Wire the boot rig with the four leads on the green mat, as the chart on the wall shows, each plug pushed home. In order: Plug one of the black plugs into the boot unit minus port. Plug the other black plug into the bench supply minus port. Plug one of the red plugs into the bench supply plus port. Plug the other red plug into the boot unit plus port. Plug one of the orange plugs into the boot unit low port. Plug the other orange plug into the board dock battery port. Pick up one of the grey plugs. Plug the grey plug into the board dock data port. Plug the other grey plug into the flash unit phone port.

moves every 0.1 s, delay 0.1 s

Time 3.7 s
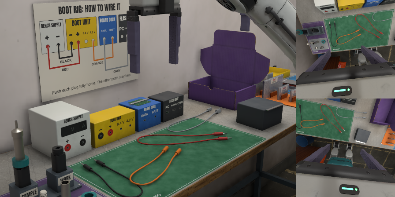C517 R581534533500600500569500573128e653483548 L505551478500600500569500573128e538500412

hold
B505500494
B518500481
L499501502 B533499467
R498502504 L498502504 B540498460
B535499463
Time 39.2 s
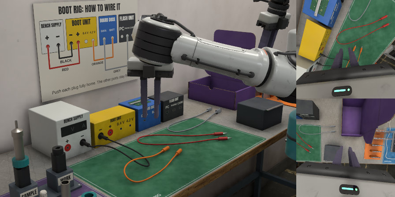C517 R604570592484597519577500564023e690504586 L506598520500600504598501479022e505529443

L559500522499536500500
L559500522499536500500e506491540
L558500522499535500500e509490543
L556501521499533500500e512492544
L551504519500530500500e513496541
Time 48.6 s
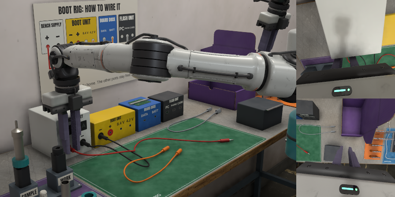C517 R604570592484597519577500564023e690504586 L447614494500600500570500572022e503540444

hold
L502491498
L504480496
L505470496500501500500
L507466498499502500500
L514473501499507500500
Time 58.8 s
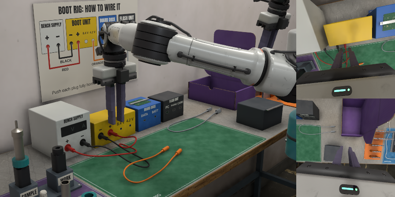C517 R604570592484597519577500564023e690504586 L477601520499600501574500568022e504531450

L531493491499532499500e501497484
L536498489499539500500e501500482
L538500489500542500500e501503482
L539500489500543499500e501503484
L539501489499543499500
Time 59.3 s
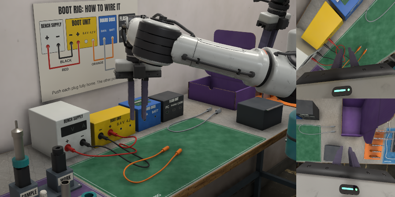C517 R604570592484597519577500564023e690504586 L495598515499600501600501507022e505530441

L538504489499541499500
L532514491500534499500
L524523493500526499500
L514525496500515499500
L506520498500505500500
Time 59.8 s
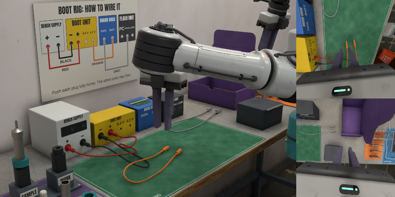C517 R604570592484597519577500564023e690504586 L512605510500600500584500446022e505533436

L501511500500501500500e500500501
L500504500
hold
hold
L499506500500500500500
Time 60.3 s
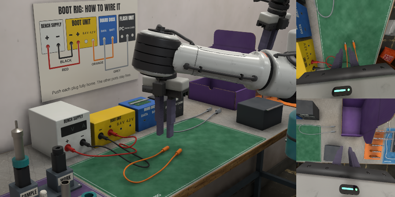C517 R604570592484597519577500564023e690504586 L513609510500600500583500444022e505534436

L499513499500501500500
L500519498500502500500
L500523499500502500500
L500522500
L500517500500500500478
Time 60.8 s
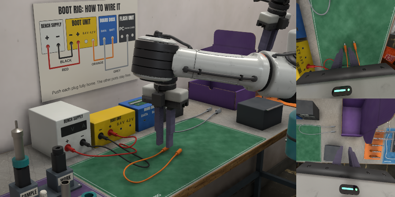C517 R604570592484597519577500564023e690504586 L513618510500600500582500442022e504537436

L500509500
hold
hold
hold
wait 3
L500486500
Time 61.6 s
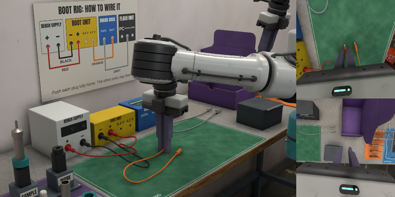C517 R604570592484597519577500564023e690504586 L513622510500600500582500443009e504539437

L499472501500498500500
L496465506500490500500e502486503
L491468512499481500500e501485510
L484481519499470500500e500487518
L480494524500460500500e500490524
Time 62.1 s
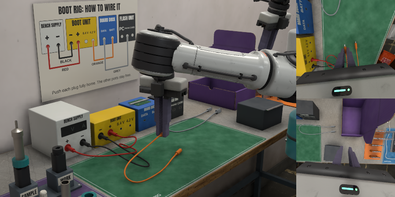C517 R604570592484597519577500564023e690504586 L511608512500600500590500455009e504534438

L478500527500456500500
L478500527500456500500
L478500527501456501500
L478502526501457501500e502497526
L481509523500463501500e502500525
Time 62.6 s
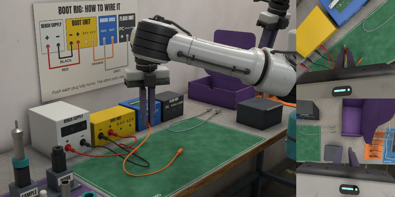C517 R604570592484597519577500564023e690504586 L499607526501600500594500534009e504531452

L486515518500471501500e501504521
L492517510501483501500e500505511
L496514503501493500500
L499508501
hold
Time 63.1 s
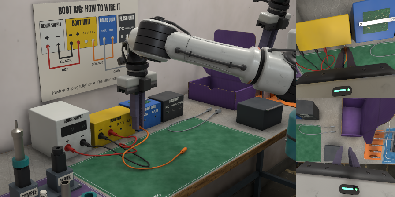C517 R604570592484597519577500564023e690504586 L492613534500600500570500571009e505532461

hold
hold
hold
hold
L500499500501500501500
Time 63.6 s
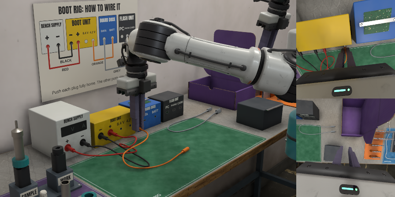C517 R604570592484597519577500564023e690504586 L492614534500600500570500571009e505533461

L498499501
L496500503
L495500506
L493500508500500501500
L492500508
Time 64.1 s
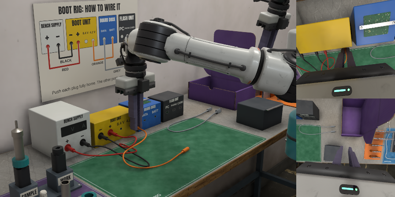C517 R604570592484597519577500564023e690504586 L491614536500600500570500571009e505533462

L491500509
L491500509
L491500509
L495500505
L496500504
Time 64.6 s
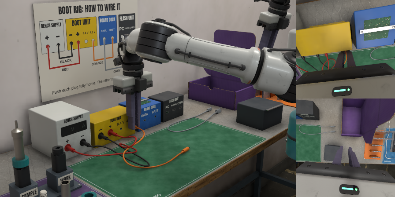C517 R605570592484597519577500564023e690504586 L489614537500600499570501571009e505534466

L499500501
L501500500
L501500499
hold
hold
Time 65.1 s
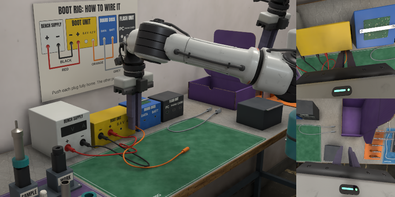C517 R604570592484597519577500564023e690504586 L489614537498600501570500571009e505533464

L501500499500500500513
hold
hold
hold
hold
L500500500
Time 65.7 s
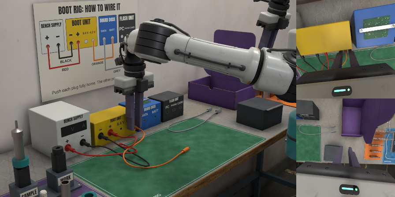C517 R604570592484597519577500564023e690504586 L490614537498600501570500571022e505533464

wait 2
L501491499
L503481497
L504471496500501500500e503485494
L507466494500504499500
L514472490500513499500
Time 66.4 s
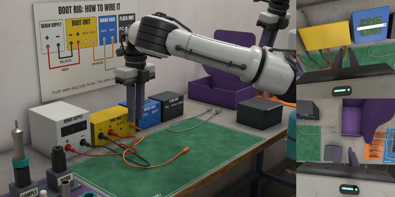C517 R604570592484597519577500564023e690504586 L491604536498600501571500571022e505530462

L521483483499523500500
L530492477499533500500
L536498473499539499500e498501472
L538500471499542499500e499501473
L539501470499543499500e500503475
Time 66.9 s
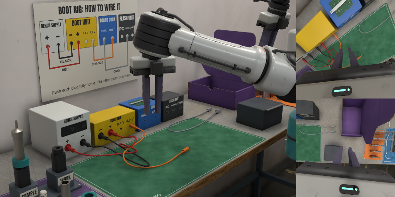C517 R604570592484597519577500564023e690504586 L506598524499600501597500523022e505527450

L539502471499543499500e500505477
L538504472499542499500e500507479
L532513476499535500500e500508485
L524523481499527500500e499510491
L514525490499516499500e498509497
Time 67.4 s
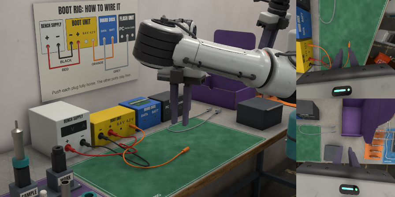C517 R604570592484597519577500564023e690504586 L525602510499600501587501451022e505530438

L506521496
L502512499500501499500
hold
hold
hold
L499506500500501500500
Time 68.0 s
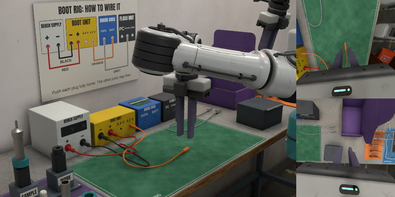C517 R604570592484597519577500564023e690504586 L528609508500600500582500443022e505533437

L499514499
L500520499500502500500
L500523499500502500500
L500521500
L500516500500501500477
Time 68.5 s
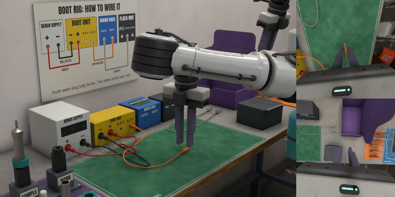C517 R604570592484597519577500564023e690504586 L527617508500600500581500441022e504536438

L500509500
hold
hold
hold
hold
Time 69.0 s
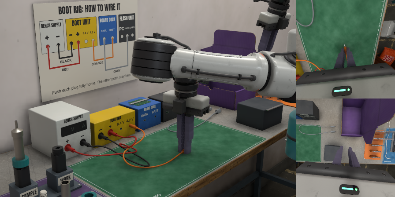C517 R604570592484597519577500564023e690504586 L528621508500600500580500440009e503538438

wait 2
L500483500
L500466500e503487494
L500454500e505480496
L499452501499498500500
L497466509499491500500
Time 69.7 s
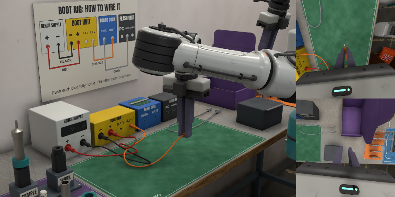C517 R604570592484597519577500564023e690504586 L527606508500600501580500440009e505533436

L494484520499483500500
L490495535500471500500
L487499547500460500500
L485500553500455501500e504489548
L484501554501454501500e508489548
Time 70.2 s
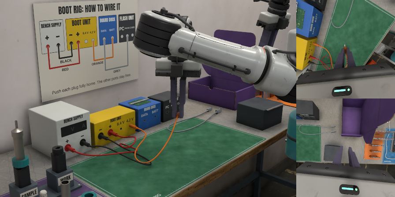C517 R604570592484597519577500564023e690504586 L522599525501600499599499488009e505527450

L484501553501454501500e510493547
L484504552501455501500e512499546
L486517546501461501500e511506542
L488530536501469501500e509512534
L493534521501481501500
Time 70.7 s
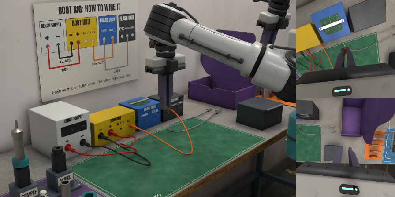C517 R604570592484597519577500564023e690504586 L515604552501600499578500562009e511525476

L497531508501492501500
L499518502
L499506500
hold
hold
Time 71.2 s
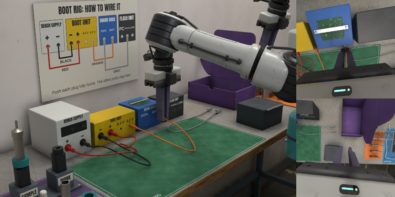C517 R604570592484597519577500564023e690504586 L513614555500600500570500571009e512530482

L498500501500500499500
L496500503
L494500506
L493500508
L491500508
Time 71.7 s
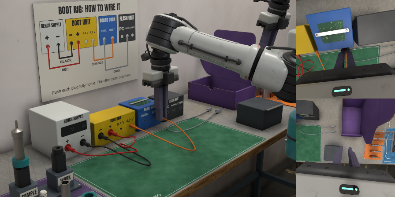C517 R604570592484597519577500564023e690504586 L512614557501600499570499571009e512531483

L490500509
L490500509
L491501508
L494501505
L495501504
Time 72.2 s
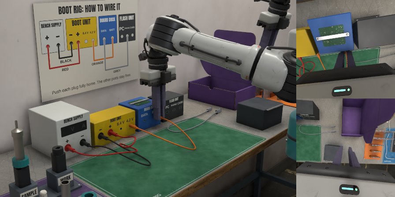C517 R605570592484597519577500564023e690504586 L510614558502600498570500571009e513533486

L498500501
L500500499
hold
L500500499
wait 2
L500500499500500500513
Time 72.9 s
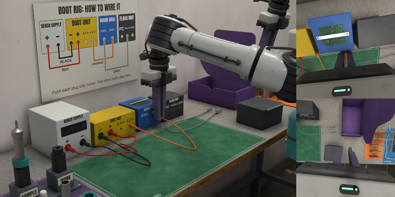C517 R604570592484597519577500564023e690504586 L510614558501600500570500571009e512532484

hold
hold
hold
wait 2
R494506502499506499500 L502492499
R487513504498513499500 L503483498
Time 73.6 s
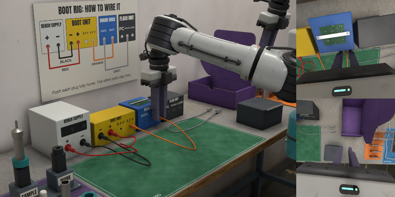C517 R604570592484597519577500564023e690504586 L510614558501600500570500571022e512532484

R477523508496523498500 L503471496e502484495
R468532511495531497500 L506461494501500501500e503476490
R464536511494534498500 L517462485504503505500
R464535510494534499500 L528469476508505508500
R463536511494536500500 L534476472510506509500
